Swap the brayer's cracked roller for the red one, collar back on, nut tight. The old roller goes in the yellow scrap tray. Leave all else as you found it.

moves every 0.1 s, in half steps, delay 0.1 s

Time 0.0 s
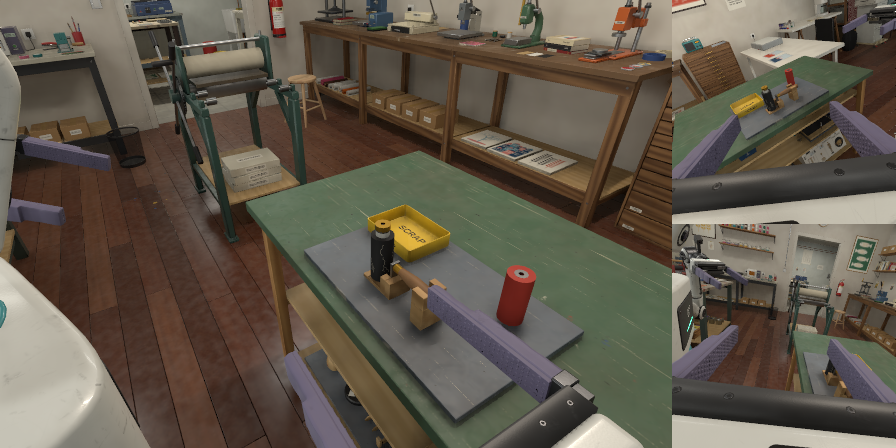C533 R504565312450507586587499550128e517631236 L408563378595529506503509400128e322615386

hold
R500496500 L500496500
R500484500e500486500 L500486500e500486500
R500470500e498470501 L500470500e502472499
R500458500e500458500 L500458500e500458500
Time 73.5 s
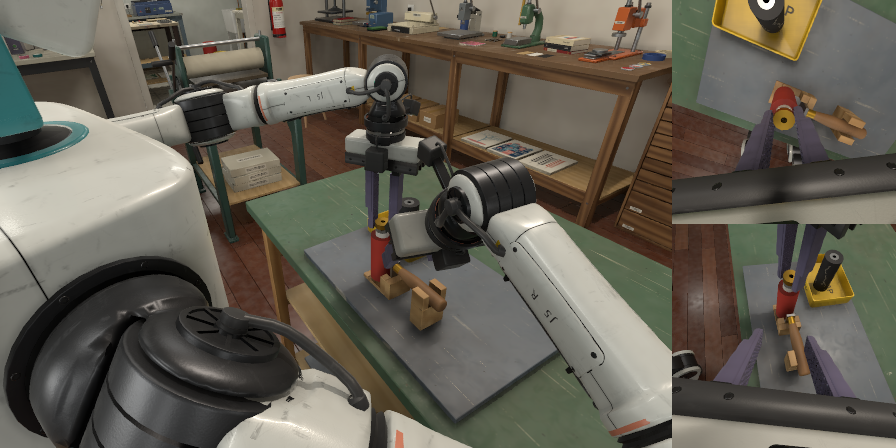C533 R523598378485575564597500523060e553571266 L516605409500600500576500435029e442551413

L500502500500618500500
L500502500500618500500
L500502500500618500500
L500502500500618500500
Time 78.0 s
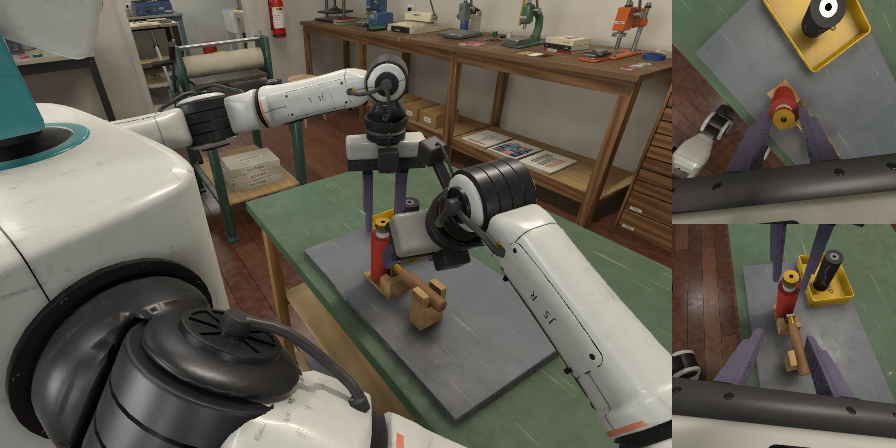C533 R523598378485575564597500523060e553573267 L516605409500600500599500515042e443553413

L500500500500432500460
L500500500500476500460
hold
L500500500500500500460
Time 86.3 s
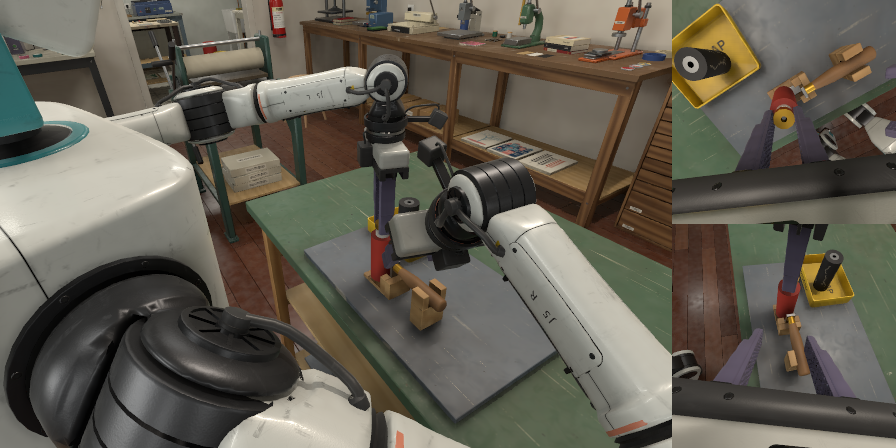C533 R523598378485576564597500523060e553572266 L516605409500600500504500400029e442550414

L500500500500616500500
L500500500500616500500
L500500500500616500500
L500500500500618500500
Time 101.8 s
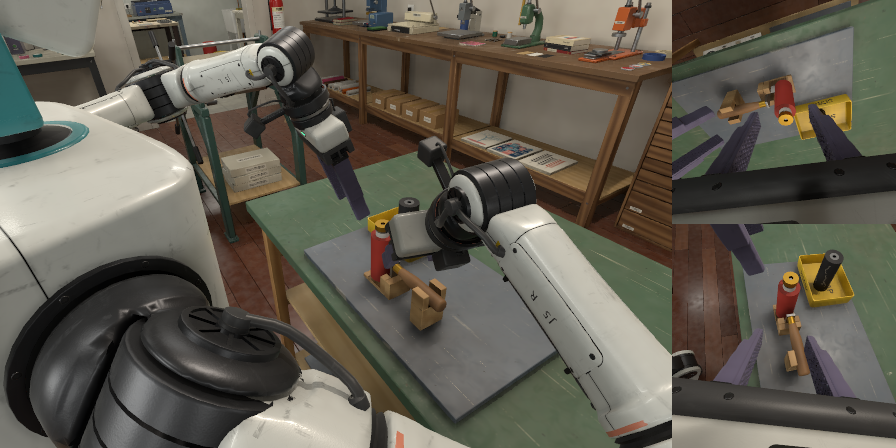C533 R523598378485575564597500523060e553572266 L502589403532594512460501592070e417545430

hold
hold
hold
hold
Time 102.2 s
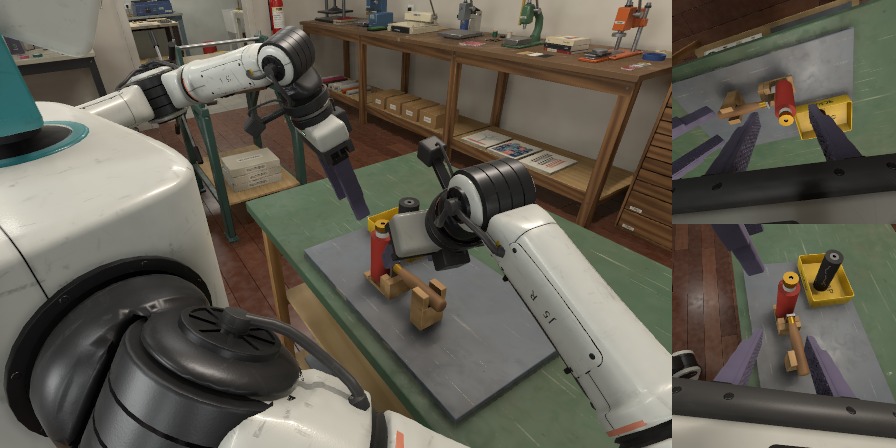C533 R523598378485575564597500523060e553572266 L502589403532594512460502592070e417545430

hold
hold
hold
hold
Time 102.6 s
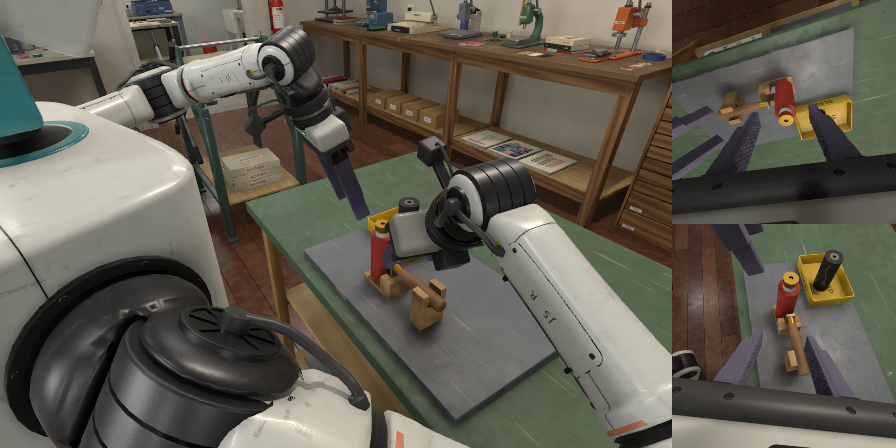C533 R523598378485575564597500523060e553572266 L502589403532594512460502592070e417545430

done
